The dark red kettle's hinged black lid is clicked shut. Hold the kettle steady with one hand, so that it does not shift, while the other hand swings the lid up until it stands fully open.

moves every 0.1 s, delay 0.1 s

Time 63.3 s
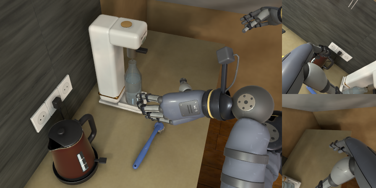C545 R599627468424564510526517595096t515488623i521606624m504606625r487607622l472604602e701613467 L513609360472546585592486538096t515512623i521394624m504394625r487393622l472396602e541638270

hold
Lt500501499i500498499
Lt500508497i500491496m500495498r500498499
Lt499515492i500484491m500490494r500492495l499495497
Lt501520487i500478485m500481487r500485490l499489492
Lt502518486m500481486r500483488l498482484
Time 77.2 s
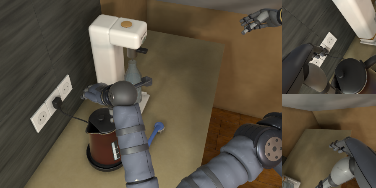C545 R599630468424564510526517595096t515488623i521606624m504606625r487607622l472604602e701617467 L467657388483598511561519423096t515514622i521393624m504392625r488392621l473398603e509658300

R500516500e500516500 Le496509505
R500517500e500517500 Le495509506
R500518500e500519500 Le495510507
R500520500e500520500 Le495510507
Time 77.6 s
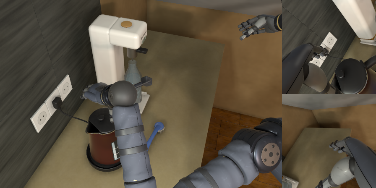C545 R599637468424564510526517595096t515488623i521606624m504606625r487607622l472604602e701624467 L467657388483598511561519423096t515514622i521393624m504392625r488392621l473398603e507662302

R500521500e500521500 Le495510507
R501521500e500521500 Le495510508
R501521500e500521500 Le495509508
R500521500e500521500 Le496508507
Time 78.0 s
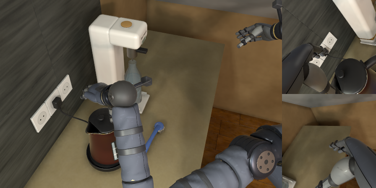C545 R599646468424564510526517595096t515488623i521606624m504606625r487607622l472604602e701633467 L467657388483598512561519423096t515514622i521393624m504392625r488392621l473398603e505666305

R500521500e500521500 Le496509508
R500520500e500520500 Le496509508
R500519500e500519500 Le496508508
R501517500e500519500 Le497508507
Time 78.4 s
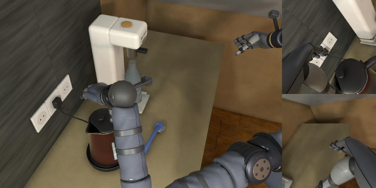C545 R599656468424564510526517595096t515488623i521606624m504606625r487607622l472604602e701642467 L467657388483598511561519423096t515514622i521393624m504392625r488392621l473398603e503670309

R501515500e500517500 Le498507506
R500513500e500514500 L501501500e498506505
R500510500e500510500 Le499505504
R500508500e500508500 L500501500e499503503
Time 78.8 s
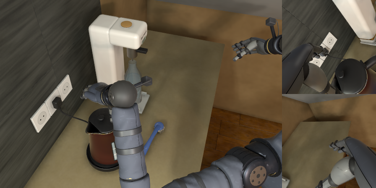C545 R599661468424564510526517595096t515488623i521606624m504606625r487607622l472604602e701648467 L467657388483598511561519423096t515514622i521393624m504392625r488392621l473398603e503672311

R500506500e500505500 Le499502502
hold
hold
hold
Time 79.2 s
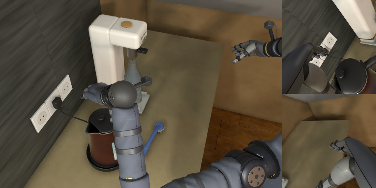C545 R599663468424564510526517595096t515488623i521606624m504606625r487607622l472604602e701649467 L467657388483598511561519423096t515514622i521393624m504392625r488392621l473398603e502673312

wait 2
Li501500500m500501500r499515502l500502501
Lt500499500i502501500m501501500r500546493l502529505
Li503501501m502501501r502565465l506557489
Li502500500r503551448l506559461
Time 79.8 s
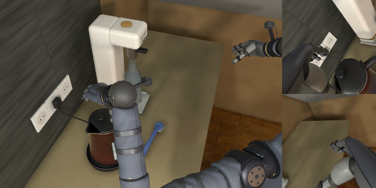C545 R599663468424564510526517595096t515488623i521606624m504606625r487607622l472604602e701649467 L467657388483598511561519423096t515513623i522395625m505393625r488423620l474415609e502673312

Lr502522454l503533452
Ll501507468
Ll500499491
Lr500500498l501500498
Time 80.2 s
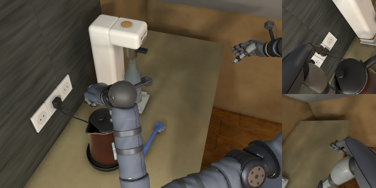C545 R599663468424564510526517595096t515488623i521606624m504606625r487607622l472604602e701649467 L467657388483598511561519423096t515513622i524394624m506393626r490460568l478461562e502673312

Ll501500498
Ri501500500r500494501l500499500 Lr500500499
Ri502500500m501500500r500467498l502482507
Rm502500500r502438474l505451500 Ll500500499
Ri502500500m502500500r502444453l507437475
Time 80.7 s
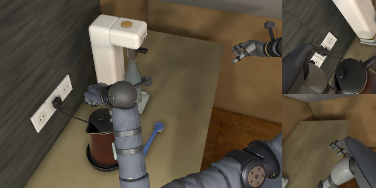C545 R599663468424564510526517595096t515488623i523605624m505606625r487572619l473584609e701649467 L467657388483598511561519423096t515513622i524394624m506393626r490460566l479461560e502673312

Rr503467451l505454453
Rr502492471l503482460
Rl500499479
Rl501500496
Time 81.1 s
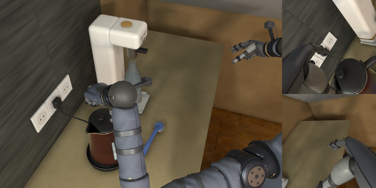C545 R599663468424564510526517595096t515488623i524605624m506606625r490539570l478538563e701649467 L467657388483598511561519423096t515513622i524394624m506393626r490460566l479461560e502673312

R498501498500499500500t500505501i500492501m500495500r500501496l501501496 Lt500488502i500508501m500506500
R489504494500496501500t500512501i500485501m500488500 Lt500481502i500515501m500512500
R478508490501492502500i500486501m500488500l500501498 Li500515501
R468513487501489503500t500513500i500489500m500488500 L499500500t500487500i500512500m500511500
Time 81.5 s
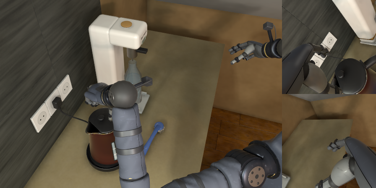C545 R594665465422563506520517596081t515498624i524592626m506596625r490540567l479539559e698650468 L467657388483598511561519423076t515497625i524408625m506403626r490460566l479461560e502673312

R462516484501486504500t500513500i500489500m500488500 L499500500499500501500t500487500i500512500m500511500
R459517482501485505500t500514500i500490500m500488500 Lt500493500i500512500m500512500
R458517481501485506500t500506500i500496500m500490500 L500500500t500493500i500506500m500512500
R457518480501485506500t500505500i500497500m500495500 Li500505500m500511500
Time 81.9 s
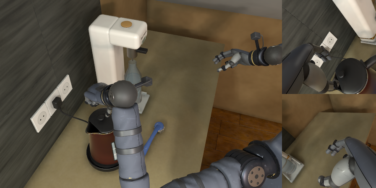C545 R577672457419558489499516599055t515512624i524581626m506582625r490540567l479539560e687656472 L467657388482598511561519423052t515486624i524421625m506417626r490460566l479461560e502673312

R456519480501486505500t500504500i500497500r500500499 Li500503500m500505500
R456519480501487505500t501517498i499490499m500493498r500500497l500500498e468516504 Lt500501500i500501500m500501500
R456519481501487506500t500504500i500497500m500497500r500500499l500500499e468517502 Lt501493499i500505499m500504499r500500499l500500499
R456518481501488506500t500497500i500502500m501500500r500500501l500500501e467519501 Lt500498500i500501500m500502500r500501500
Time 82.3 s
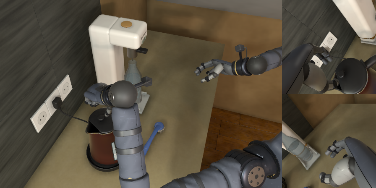C545 R558680448418552474477514596038t516522623i523574625m506576624r490540565l479539558e673663474 L467657388482598511561519423046t515484624i524423625m506422626r490460566l479461560e502673312

R457518480501489506500m500503501l500500501e466520499 L500499500499500501500t500492499i500504500m500505499r500500499
R456519480501489506500 Lt500502500i500498500m500499500r500500501
R456519481501490506500 L500500501t500502500i500499500
R456519481501491506500 L500500501l500500501
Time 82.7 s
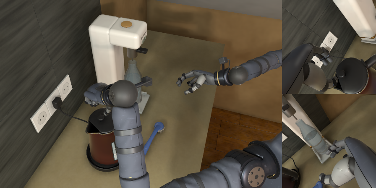C545 R539687439420545461461510591050t515514624i524579626m506579625r490540566l479539560e658672472 L467657388482598510561519423041t515481624i524425625m506425625r490460566l478461559e502673312

R456519481502491505500
R455519482502492505500 L500500500
R455519482501493505500
R457518483501494505500e466517482
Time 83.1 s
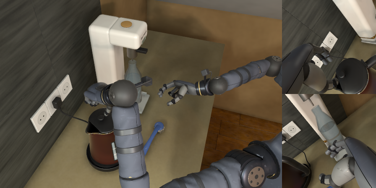C545 R520695430422540452449505586050t515514624i524579626m506579625r490540566l479539559e642681466 L466657388482598510560519423043t515482624i524424625m506424625r490460566l478461560e502673312

R461516484502495504500 L500500501
R467513487502496503500 L500500500500500501500
R475511490501497503500 L500500500
R486505496 L500499500
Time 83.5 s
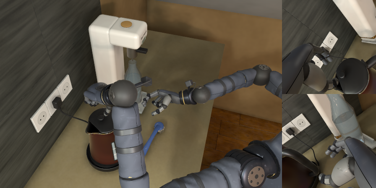C545 R506701423424538447443500582050t515514624i524579626m506579625r490540566l479539559e631686459 L466657388481598510560520423043t515482624i524424625m506424625r490460567l478461560e502673312

R496502500
hold
R501500501500500500500
hold
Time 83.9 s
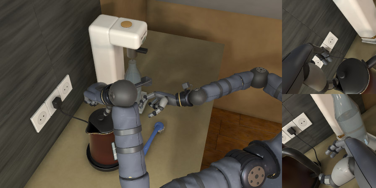C545 R504702423424537447442500582050t515514624i524579626m506579625r490540566l479539559e630687458 L466657388481598510560520423043t515482624i524424625m506424625r490460566l478461560e502673312

hold
R492504494 L499510501
R484508488 L497519502
R478511484 L495525501
R477512484 L496526500
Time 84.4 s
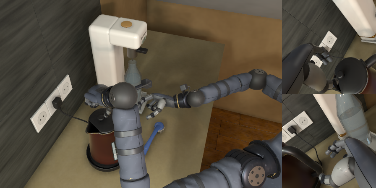C545 R500704420424537447442500582050t515514624i524579626m506579625r490540566l479539559e624689453 L465662389481598510560520423043t515482624i524424625m506424625r490460567l478461560e503676310

R481510486 L498522501
R486507489 L500517501
R489505492 L501513501
R491504494 L501511500
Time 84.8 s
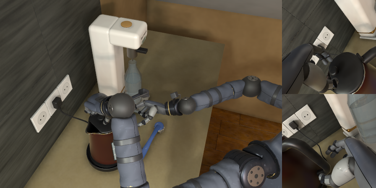C545 R492708415424537447442500582050t515514624i524579626m506579625r490540566l479539559e618692446 L464671389481598510560520423043t515482624i524424625m506424625r490460567l478461560e504681307

R495503496 L500507500
hold
hold
Rt500505500i500496500m500496500 Lt500497500i500504500m500504500
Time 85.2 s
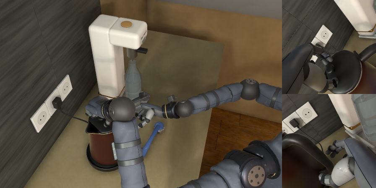C545 R490709413424537447443500582050t515514624i524579626m506579625r490540566l479539559e617692445 L465673389481598510560520423043t515482624i524424625m506424625r490460567l478461560e505681306

Rt500513500i500488500m500488500 Lt500496500i500505500m500505500
Ri500488500m500488500
Rt500511500i500487500m500488500 Lt500496500i500505500m500505500
Rt500509500i500494500m500492500 Lt500496500i500505500m500505500
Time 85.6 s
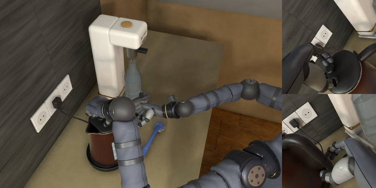C545 R490709413424537447443500582028t515525624i524568626m506568625r490540566l479539559e617692445 L465673389481598510560519423036t515480624i524429625m506428625r490460567l478461560e505681306

Rt500508500i500494500m500499500 Li500505500
Rt500500499i500497499m500498499r500500499 Lt501496500i500505500m500505500
Rt501513495i499491497m500492496r500500497l500500498 L499502500500500500500i500505500m500505500
Rt503525489i497485494m499485493l501500497 Lt501496500i500505500
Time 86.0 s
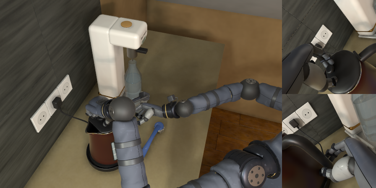C545 R490709413424537447443500582020t515530624i524564626m506566626r490540566l479539559e617692445 L465673389481598510560519423028t514477624i524435625m506434625r490460567l478461560e505681306

Rt504531486i497483493m499483492r500500497 Lt501496500i499500500m500499500
Rt504531486i497481493m499482492r500500497l501501497 L500502500t501495501i500499500
Rr500500497 Lt501495500
Rr500500497l500500498 Lt501495500
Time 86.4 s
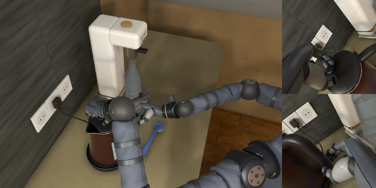C545 R490709413424537447443500582016t515532623i524563625m505564625r490540562l479540556e616692445 L465673389481598509560519423025t514475625i524435626m506434626r490460567l478461560e505681306

Rr500500497l500500498 Lt501493500
hold
Rr500501497l500501498 Lt500494500
Lt500493500
